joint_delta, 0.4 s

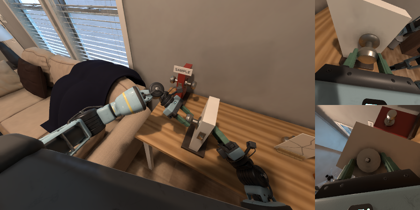R joints 8 21 -6 113 -52 34 -40, 448 -158 171, 64 70 32, 56 -14 -82, 76. L joints 74 20 -60 82 -72 67 -59, 477 -54 167, -24 -84 -48, -97 25 5, 54. Torso joints 474. Base. Camera 145 19 576, 68 17 -71, 24 -97 0

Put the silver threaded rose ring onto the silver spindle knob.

R564604457480488540580501 L500498500500501500499490 B500500500
